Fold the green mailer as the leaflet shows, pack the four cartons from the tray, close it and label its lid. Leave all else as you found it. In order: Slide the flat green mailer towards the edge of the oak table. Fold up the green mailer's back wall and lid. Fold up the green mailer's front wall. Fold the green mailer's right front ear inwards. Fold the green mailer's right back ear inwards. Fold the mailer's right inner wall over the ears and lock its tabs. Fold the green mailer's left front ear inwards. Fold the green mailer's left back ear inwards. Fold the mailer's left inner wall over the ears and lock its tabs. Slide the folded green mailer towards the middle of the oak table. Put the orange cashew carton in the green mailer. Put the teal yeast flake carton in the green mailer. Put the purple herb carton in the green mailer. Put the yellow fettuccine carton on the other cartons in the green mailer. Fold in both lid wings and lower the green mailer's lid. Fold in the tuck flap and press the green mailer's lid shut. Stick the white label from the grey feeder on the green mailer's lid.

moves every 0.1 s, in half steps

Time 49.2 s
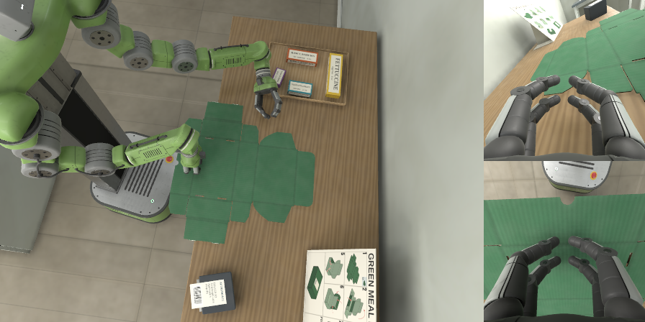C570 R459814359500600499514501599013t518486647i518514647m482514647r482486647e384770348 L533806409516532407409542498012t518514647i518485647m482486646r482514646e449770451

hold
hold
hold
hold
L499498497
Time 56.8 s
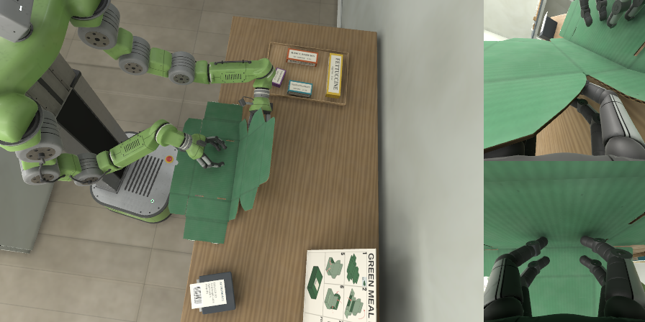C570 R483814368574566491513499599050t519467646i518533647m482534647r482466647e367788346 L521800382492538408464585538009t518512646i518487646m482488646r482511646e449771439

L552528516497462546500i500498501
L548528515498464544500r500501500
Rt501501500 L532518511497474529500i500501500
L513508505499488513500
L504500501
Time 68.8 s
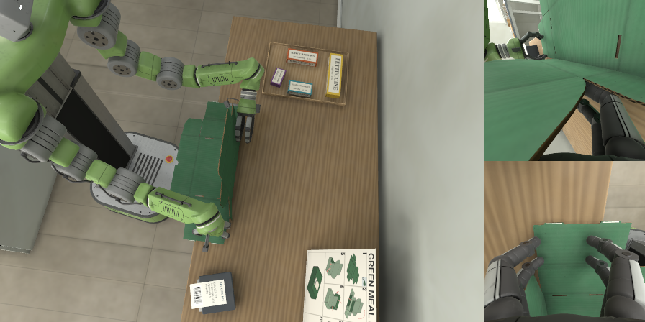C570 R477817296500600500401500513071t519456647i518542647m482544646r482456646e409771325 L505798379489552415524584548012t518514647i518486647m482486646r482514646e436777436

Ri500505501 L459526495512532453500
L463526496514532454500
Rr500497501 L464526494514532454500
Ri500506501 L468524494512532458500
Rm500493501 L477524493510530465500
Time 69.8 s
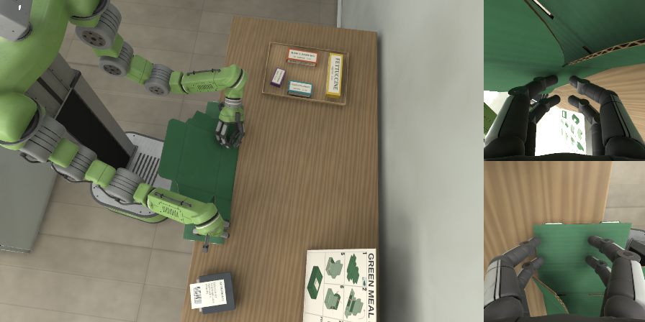C570 R477817296500600500401500513073t519456647i518544646m482543646r482456647e409771325 L493805378491569429585543531016t518514647i518482647m482486646r482514646e426783434

Rm500494501 Li500509499
Rr500497501
Li500510499
Li500511498
hold
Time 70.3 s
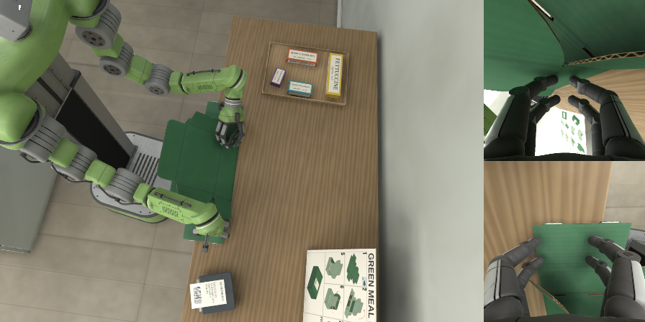C570 R477817296500600500401500513073t519456647i518545646m482543646r482456647e409771325 L492805378491570429585543531016t518514647i518482647m482486646r482514646e426783434

Ri500504501m500495501r500497500 Li500512497
Li500513497
hold
Li500514497
Rm500496501
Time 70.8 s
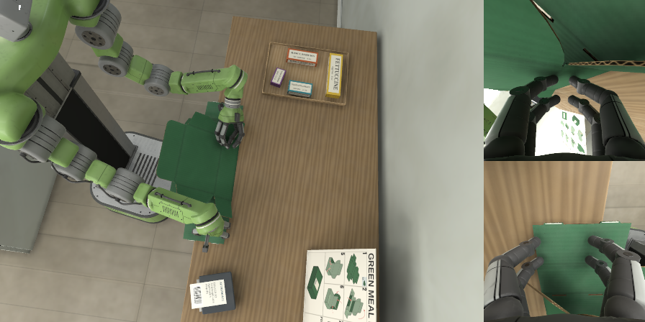C570 R477817296500600500401500513073t519456647i518545646m482543646r482456646e409771325 L492806378490570429585543531016t518514647i518483648m482486646r482514646e426783434

Li500515496
Ri500504501 Li500516495
hold
Ri500503501m500497501 L499518502i500517495
Rr500498501 Li500517494
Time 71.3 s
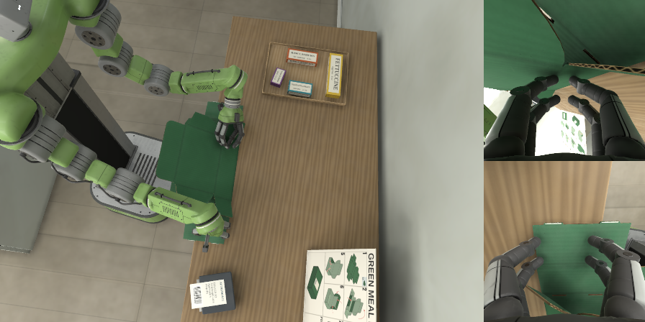C570 R477817296500600500401500513073t519456647i518545647m482543647r482456646e409771325 L492806378490570429585543531015t518514647i518483648m482486646r482514646e425783434

Li500518494
hold
Rm500498501 Li500518493
hold
Li500519493
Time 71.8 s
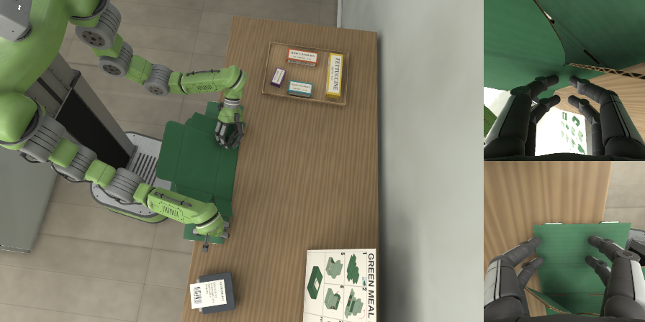C570 R477817296500600500401500513073t519456647i518545647m482543647r482456647e409771325 L492806378490570429585543531015t518514647i518483648m482486646r482514646e425783434

hold
Ri500502501 Li500520492
Rm500499501
hold
Li500521491
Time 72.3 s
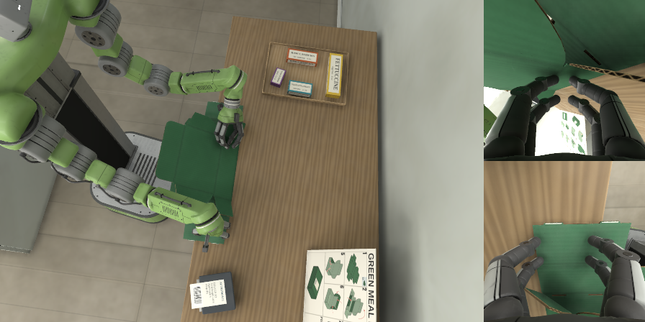C570 R477817296500600500401500513073t519456647i518545647m482543647r482456647e409771325 L492806378490570429585543531014t518514647i518484647m482486646r482514646e425783434

hold
hold
Rm500500501 Li500522491
hold
Ri500501500r500498500 Li500522490
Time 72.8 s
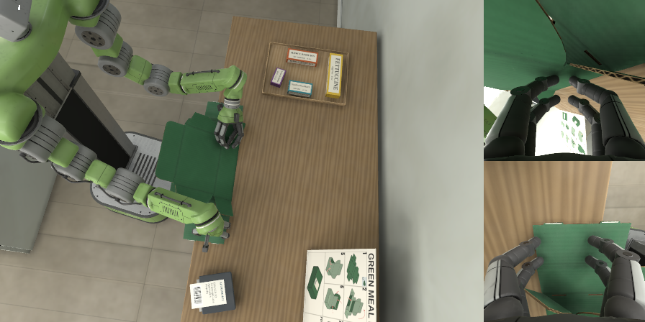C570 R477817296500600500401500513073t519456647i518545647m482543647r482456647e409771325 L492806378490570429585543531014t518514647i518484647m482486646r482514646e425783434

hold
Li500523490
Rm500501501
Rr500499501 Li500523490
hold
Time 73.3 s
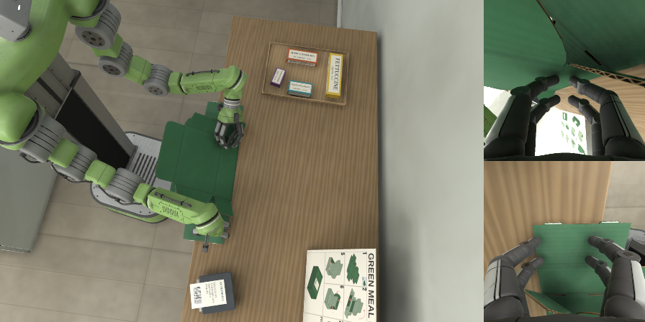C570 R477817296500600500401500513073t519456647i518545646m482543646r482456646e409771325 L491806378490570429585543531014t518514647i518484647m482486646r482514646e425783434

Ri500501501 Li500524489
Rm500502501
hold
Ri500500501
hold
Li500525488
Rm500503501
hold
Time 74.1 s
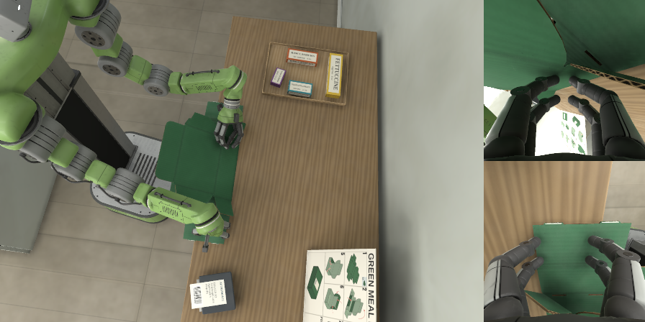C570 R477817296500600500401500513073t519456647i518545647m482543646r482456647e409771325 L491806378490570429585543531014t518514647i518485647m482486646r482514646e425783434

hold
Ri500499501 L515506506499486514500i500526488
Rr500499500 L523498507495472530500
L530490505492466538500
Rm500503501 L532482502491466539500t501501500i500501499
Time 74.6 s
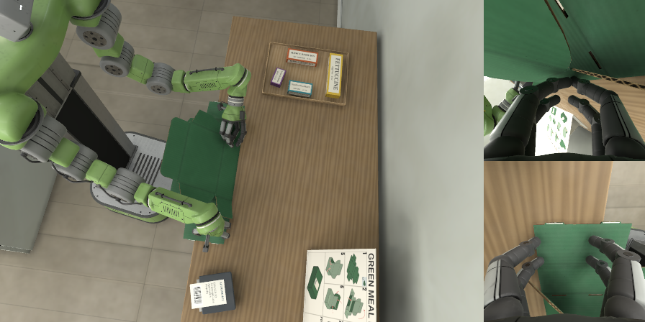C570 R478817296500600500401500513074t519456647i518546647m482545646r482457646e409771325 L496805379489565425568560542000t518515647i518504639m482486646r482514646e427782434

L530478501490468541500i500486506
Ri500497501r500498501 L530476501488470542500i500484507
Ri500496501 L532478500488470542500t501499500i500487506
L537480499489470543500i500493503
Ri500496500r500498501 L539482500489472543500t500499500
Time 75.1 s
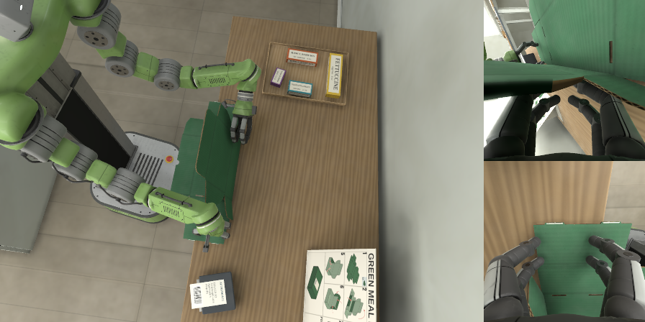C570 R478817296500600500401500513074t519456647i518546647m482544647r482457646e409771325 L504799379488553416528583548011t519514647i518487647m482486646r482514646e435777436

L543484500489474545500
Ri500495500m500502501 L551492503491476546500i500499500
Rr500498501 L557498503492476546500
L562506507495476545500
Ri500495501 L559510508496478543500
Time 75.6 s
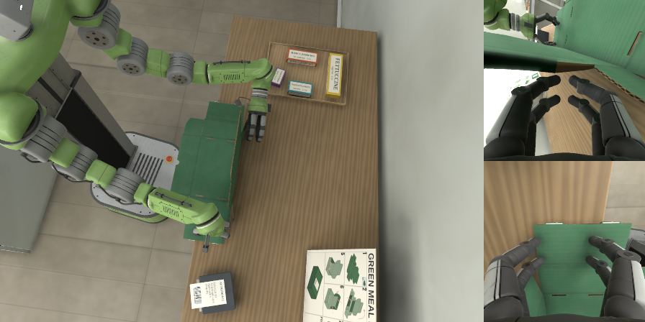C570 R477817296500600500401500513074t519456647i518546646m482544646r482456647e409771325 L518797380487541410483589543012t519514647i518486647m482486646r482514646e448770438

Ri500494501r500497501 L539508505498486527500
L515504500500494511500
Ri500493500 L501500498
hold
R495520502t500502500i500495500m500498501r500502501 L500500504t500503500i500497500m500497500r500503500
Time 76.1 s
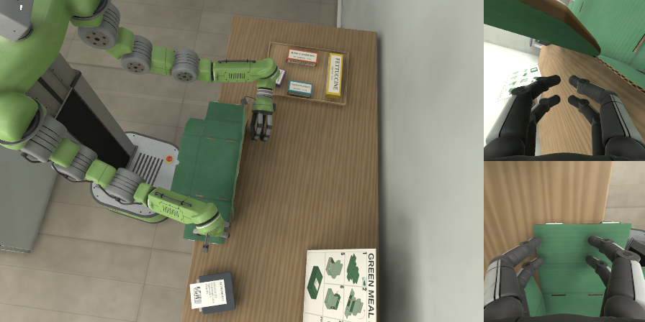C570 R477817296500600500401500513073t519456647i518545647m482544647r482456647e409771325 L521798381488539409473587541012t519514647i518486647m482486646r482514646e453767438

R495496502t500508500i500492500m500492500r500508500 L507498542t500509500i500492500m500492500r500508500
R491472507501502498500t500512500i500488500m500488500r500512500 L514494585t500514500i500487500m500487500r500513500
R471462536505512493500t500512500i500488500m500488500 L515490614t500516500i500483500m500483500r500517500
R444466570511524487500t500512500i500488500m500488500r500512500 L507488619503502499500t500517500i500482500m500481500r500518500
R428478590515530484500t500513500i500488500m500488500r500512500 L483488609511506494500t500517500i500481500m500481500r500519500e505488543
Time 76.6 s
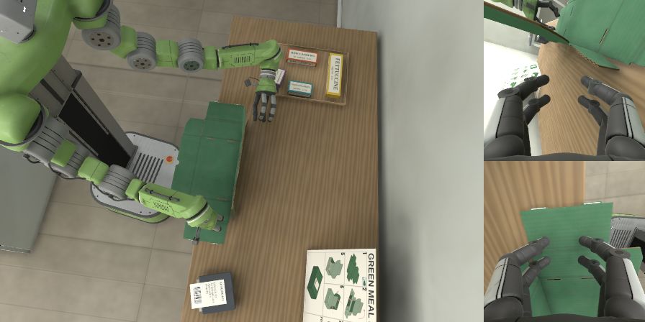C570 R471811305506600505403505524041t519472647i518529647m482529647r482470647e401771329 L525797404487540409474587542054t519535647i518466647m482466647r482534647e456762448

R427480592517532485500t500513500i500488500m500488500r500512500e408524543 L455490596520514488500t500515500i500483500m500483500r500517500e482502529
R431484589519532486500t500511500i500488500m500487500r500513500e450518523 L425496571533520483500m500489500r500511500e455514510
R431488587519532486500t500506500i500495500m500494500r500506500 L404502546540526479500
R429488586519532486500t500503500i500495500m500494500r500506500 L392506511547526478500
R426488589519532486500t500504499i500496499m500496499r500504499 L390504480551524479500
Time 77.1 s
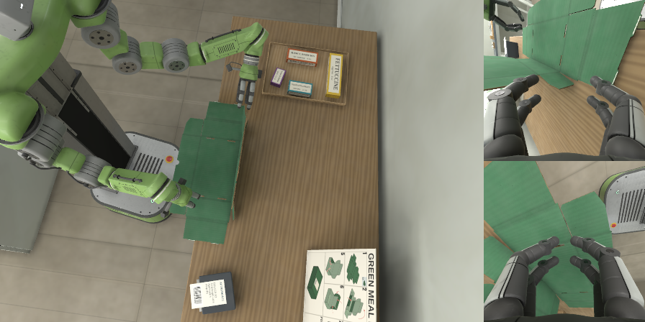C570 R454806327522596514415512551016t519485647i518517647m482516647r482483647e376779340 L504797418482569430497571570079t519547647i518452647m482452647r482548647e442765449

R431484589519532486500t500508497i500490496m500490496r500510496 L402504444551518479500e401490441
R431492587521536485500t500501499i500498499m500498499r500502499 L420504415549512480500e410498439
R436514576525544480500t500497501i500501501m500501501r500499501e361498537 L439512394545506479500e426510443
R442538561531554476500m500504502r500497502 L452516387543502478500
R450550545533560472500t500498501 L469520387540502475500
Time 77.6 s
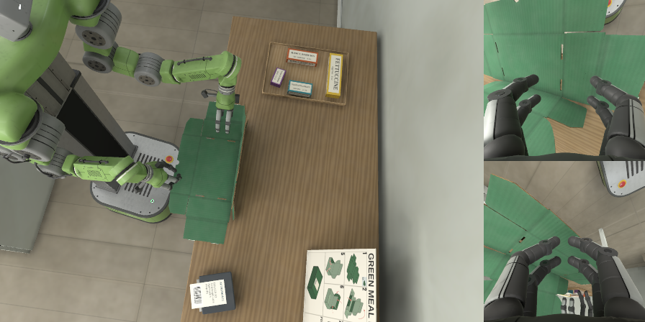C570 R440808345542589520438512578011t519486647i518514646m482513646r482486646e343780350 L488800398492592462512539591080t519547647i518452647m482452647r482548647e420766434

R456558536533560470500 L483528386536500473500
R458570531531558471500 L494534386534498473500
R464580525526552474500 L499538388532498474500
R489584513516532482500 L510546394528498479500
R514582503 L519552404524496484500
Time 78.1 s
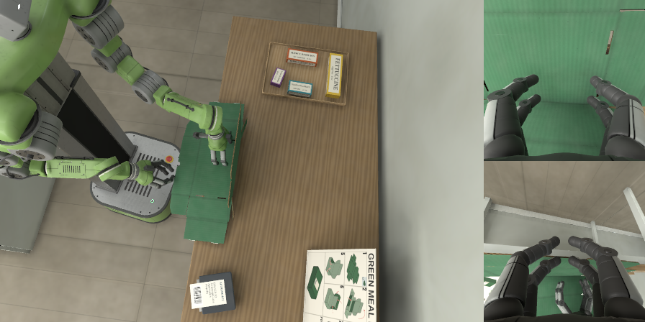C570 R433827352568572514480500598012t519486647i518514646m482514647r482486646e313774347 L487811368515599494516504599080t519547647i518452647m482452647r482548647e420772419

R520554499 L517546440514496491500
Re507530498 L509536478
R500506504 L503534503i500499500
Rr500497502e500524500 L501536509i500497500
L500528506i500497501
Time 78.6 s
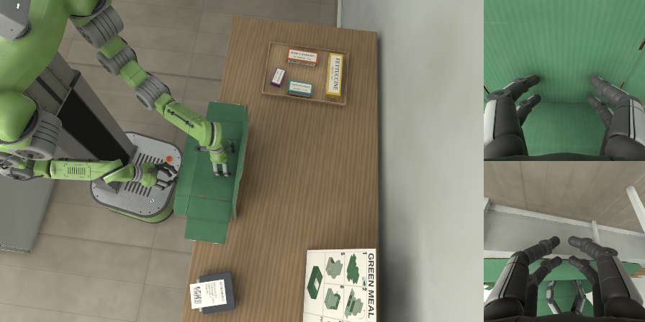C570 R434832352569571513481500598012t519486647i518514646m482514647r482488646e315776347 L489816362518598497515500599078t518547646i518454646m482452647r482548647e422773413

Rr500496502 Li500497501
Lt500501500i500496501
hold
R504496500r500495501 Li500495502
R507478498 Li500494502
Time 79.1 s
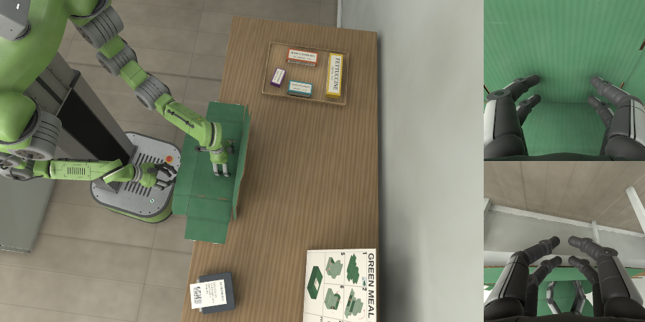C570 R434832352568572513481500598012t519486647i518514646m482514647r482488646e315776347 L489816362518598497514501599078t518548646i518454646m482452647r482548647e423773413

R510456497e503506510 Lt500500501
R514442497500498500500r500494502 Li500494502
R520438497 Li500494502
R529438498500500500500r500494502
R535442499502502501500 Li500494501
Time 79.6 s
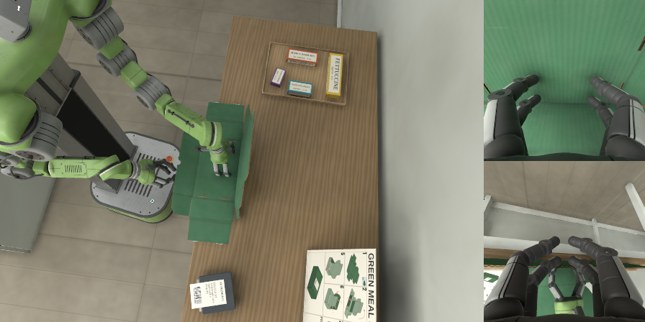C570 R436818351568572513481500598012t519486647i518514646m482514647r482487646e316776348 L490816362518598496514501599080t518548647i518452647m482452647r482548647e423773413

R541446499503504503500r500494502
R546450499503506508500r500494502 Lt501500500
R550456498505506515500
R553462497509506521500
R558470495516504524500
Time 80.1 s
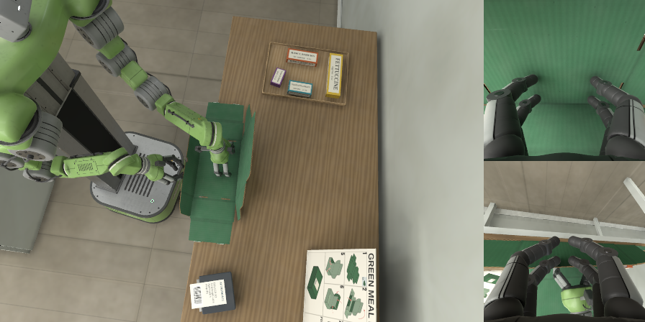C570 R446807350562578513487494599012t519486647i518514646m482514647r482485647e332781346 L490816362518598496514501599081t518548647i518451647m482452647r482548647e423773413

R561478492522502526500
R564488491528500528500 Li500497501
R563498488530498527500
R559514487532492528500r500497501 Lt501501501i500498501
R552524488533486526500
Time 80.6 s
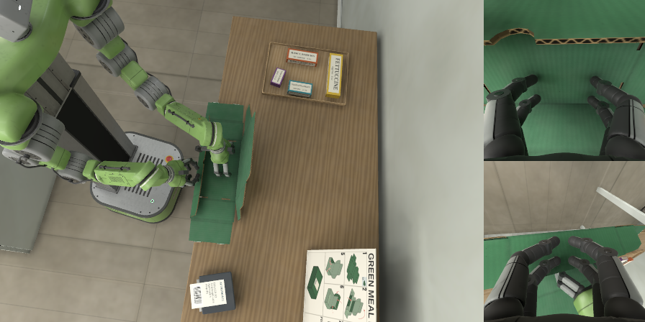C570 R459807348542584535489467594012t519486647i518514646m482514647r482486646e361782345 L490816362518598496514501599081t518548647i518451647m482452647r482548647e423773413

R538526491522490521500
R524524494509496516500 Lt501501500i500498501
R512516498 Li500498501
Rr500492504
Li500498501
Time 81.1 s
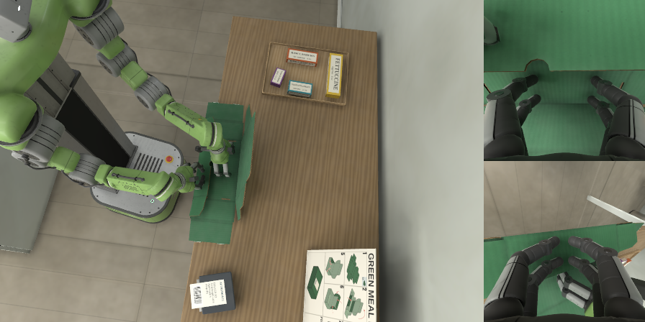C570 R463810347534585541490460591012t519486647i518514646m482514647r482490645e372780342 L490816362518598496514501599081t519548647i518451647m482452647r482548647e423773413

Rr500489505
Li500499501
Rr500488505
Rr500487505
Rr500486505
Rr500485505
R503510503
Rr500484505 Lt500500501
Rr500483506
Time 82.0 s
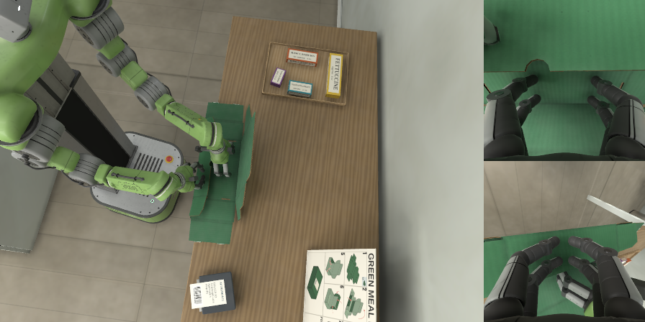C570 R463810347534584541490460591012t519486647i518514646m482514647r482489645e372780342 L490816362518598496514501599081t519548647i518451647m482452647r482548647e423773413

Li500500501
R500508504499500502500r500482506 Lt500500499
R482492508489504489500r500482505 Lt500500499
R456476513475510477500r500482505
R434476515465508469500r500484504 Lt500499501i500500501
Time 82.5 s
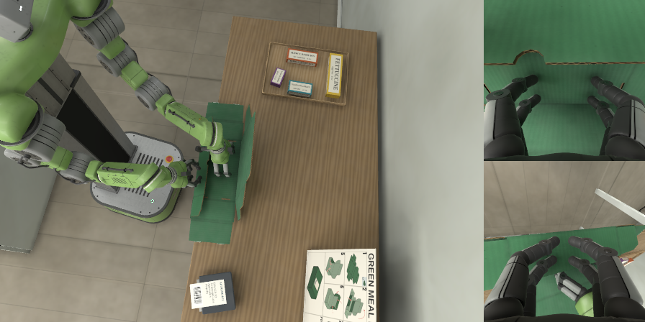C570 R458807349545584530490471595012t519486647i518514646m482514647r482477650e363781345 L490816362518598496514501599081t518548646i518451646m482452647r482548647e423773413

R423488515462504466500r500492501
R420510511465500469500r500498500 Li500501501
R427522510472500474500r500507498
R453518505483498483500r500512497
Rr500512497 Li500502501
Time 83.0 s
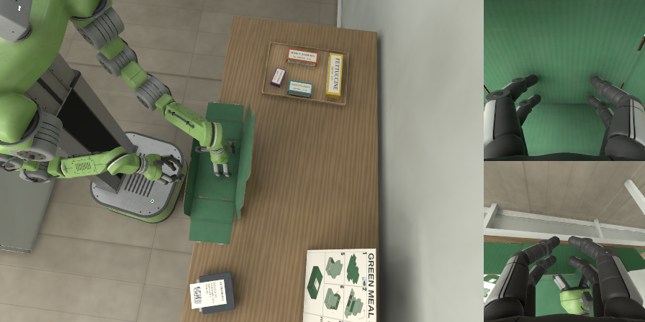C570 R442809350563577511487497599012t519486647i518514646m482514647r482480649e329780345 L490816362518598497514501599081t518548647i518451646m482452647r482548647e423773413

hold
Rr500504498
Rr500502499
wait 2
R504502501 Li500502502
hold
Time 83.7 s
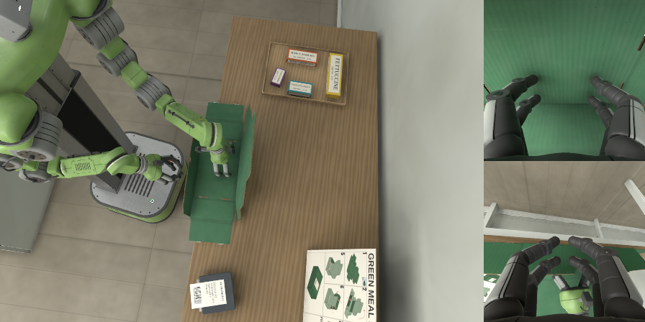C570 R443809351563577511487497599012t519486647i518514646m482514647r482486647e329780345 L490816362518598497514501599081t518548647i518451646m482452647r482548647e423773413

Li500503502
hold
hold
R502466501e513508499 L496508509t500498500
R500434500e526512500 L496490509
R494420498e527512502 L499472508
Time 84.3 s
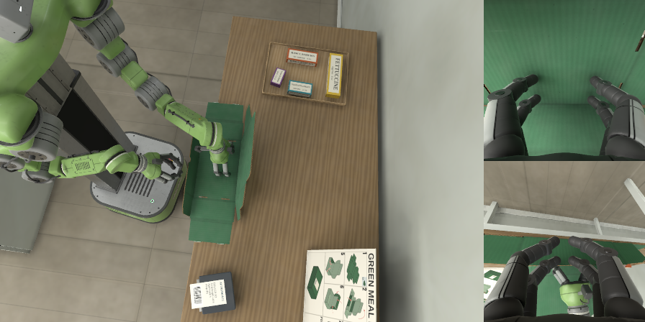C570 R443803351563577511487497599012t519486647i518514646m482514647r482486647e331781345 L489815362517598497514500599079t518547647i518452648m482452647r482548647e423773413

R485426494e521504506 L496460505t500501500i500502500
R480430492e514492508 L472478500502500507500i500499499e501490498
R480436492 L448502495501498513500
R487460495 L438516493502496516500i500498499
R494484498 L436518492502494516500
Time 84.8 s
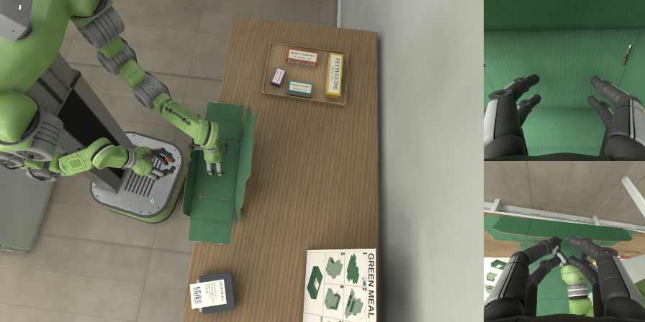C570 R439787349563577511487497599012t519486647i518514646m482514647r482486647e335780347 L483812362512599498513500599079t518548647i518453647m482452647r482548647e421771413

L436516492502496516500
L435514491502498516500
L434510500502502512500
L437504507500506504500
L460500510
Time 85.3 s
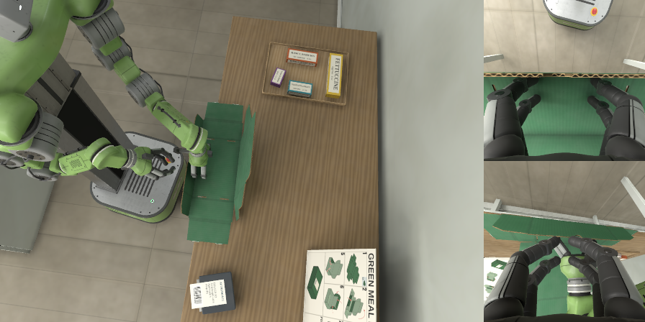C570 R439787348563577511487497599012t519486647i518514646m482514647r482486647e335780347 L465815361501600500513500599080t518548647i518452647m482452647r482548647e414771416

L485498505
L511494500
L524492499
L520492499
hold
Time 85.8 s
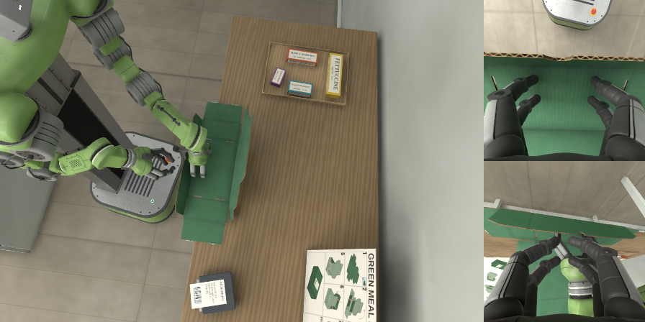C570 R439787348563577511487497599012t519486647i518514646m482514647r482486647e335780347 L466814361500600500513500599080t518548647i518452647m482452647r482548647e415770416

L500498500500500500500
hold
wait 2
R499500502
L499498504
L498498506
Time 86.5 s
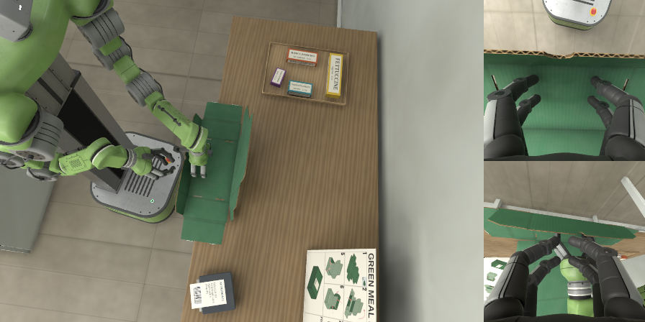C570 R439787348563577511487497599012t519486647i518514646m482514647r482486647e335780347 L466814361500600500513500599080t518548647i518452647m482452647r482548647e415769416

hold
L497498503
L497498501
hold
R502500505508508507500 L500480500t500505500i500495500m500495500r500505500
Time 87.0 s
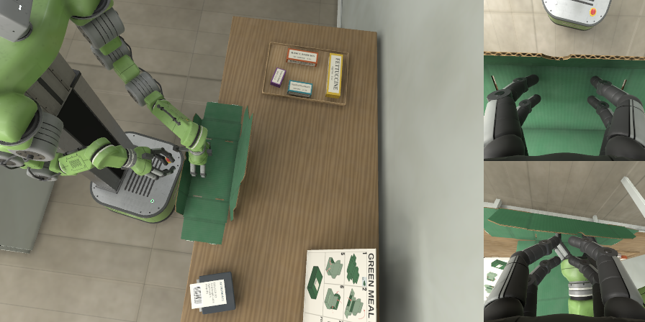C570 R439787349563577511487497599012t519486647i518514646m482514647r482486647e335780347 L466813361500600500513500599080t518548647i518452647m482452647r482548647e415769416

R509504514523522522500e556502494 L499440502t500506500i500494500m500494500r500506500e503490497
R515506523535532535500 L506416513501506498500r500505500
R518506524542536540500 L521422534501518496500
R518506524543538543500 L533448558502530494500
R518506524541538542500e565466498 L543488577503540493500
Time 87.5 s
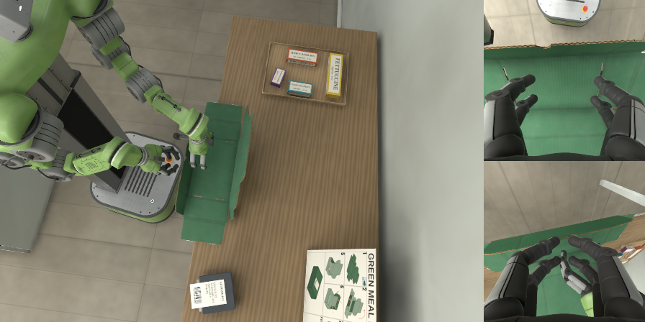C570 R442789353543587521517469593012t519486647i518514646m482514647r482486647e350775346 L470798367503600500524499597091t518554647i518446647m482446647r482554647e416764417

R513504520534532533500 L549514588504546491500
R508502512519518518500 L551526589504548491500
R500500504 L551520589504548489500
L550508591504550489500
L550490591503550488500
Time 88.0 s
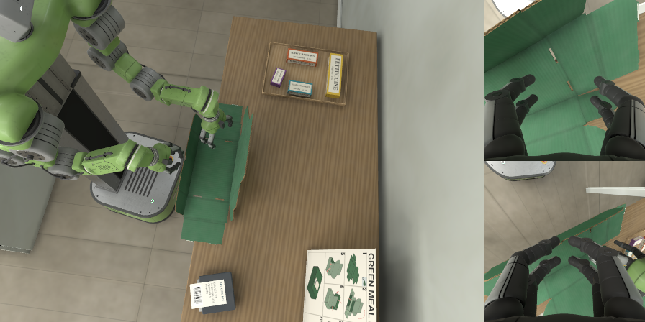C570 R444789356533590530536459584012t519486647i518514646m482514647r482486647e357771345 L483802390511599500562493578091t518554647i518446647m482446647r482554647e417775425

L549474588503548488500
L548462586504546489500
L547456583504544489500
L547454583504544489500
L547454583504546491500
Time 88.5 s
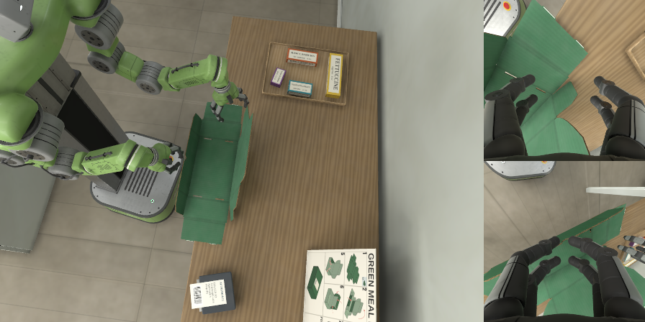C570 R444789356533590530536459584012t519486647i518514646m482514647r482486647e357771345 L496793411519598495587485547091t518554647i518446647m482446647r482554647e421774431

L539462569504538491500
L519478538502520494500
hold
L498498499
hold
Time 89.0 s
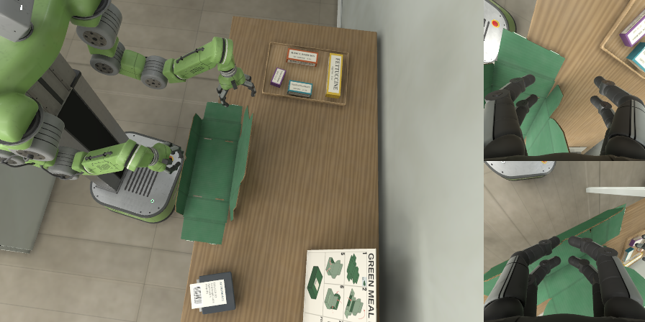C570 R444789356533590530536459584012t519486647i518514646m482514647r482486647e357771345 L501788420522597493593481531091t518554647i518446647m482446647r482554647e425771434

hold
hold
R497498501 L496498499
R496498500
hold
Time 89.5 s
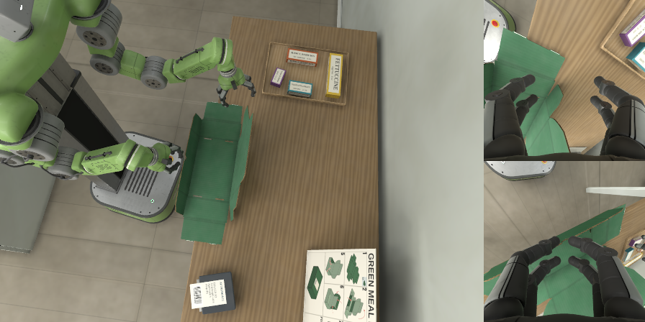C570 R444789356533590530536459584012t519486647i518514646m482514647r482486647e357771345 L501788420522597493593481532091t518554647i518446647m482446647r482554647e425771434

hold
hold
B500498501
B500492503
B499483508
L498498495 B498473512
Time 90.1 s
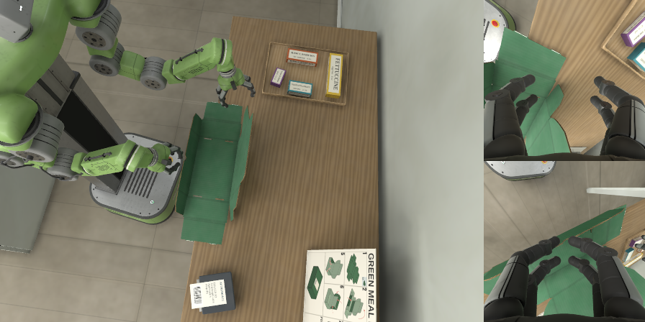C570 R443789355533590529535460584012t519486647i518514646m482514647r482486647e356771343 L500788420522597493593482533091t518554647i518446647m482446647r482554647e423771432

R495500491503500499500 B498464517
B498455520
B498447524
B498441527
L498498499 B498437529
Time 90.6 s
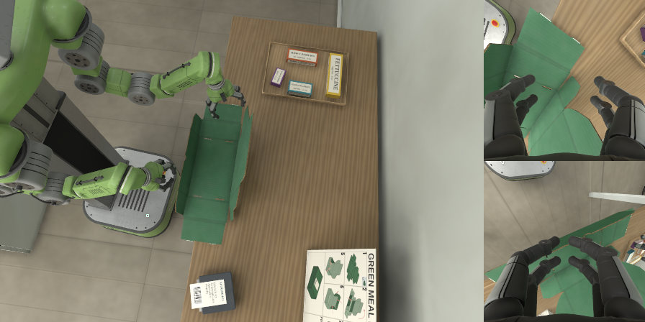C570 R439789341531589532529459586012t519486647i518514646m482514647r482486647e352771320 L492788408523597494590481538091t518554647i518446647m482446647r482554647e413771414

B498433531
B498431532
B498430532
B497430531
B497431531
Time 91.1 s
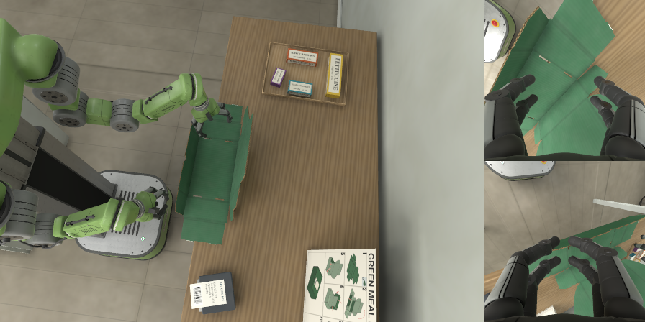C570 R434789314527589536519459589012t519486647i518514646m482514647r482486647e350771286 L478788388523597497585481549091t518554647i518446647m482446647r482554647e400771387

B498436530
B498441528
B498447525
B498453521
B499462517
